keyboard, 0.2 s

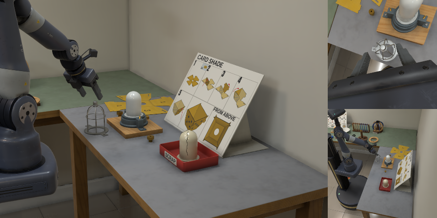R -262 484 1689, 28 83 48, 86 0 -50, 65. Camera 632, 0 30 95, 100 0 0

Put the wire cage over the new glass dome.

> d6 f14 w9 x37
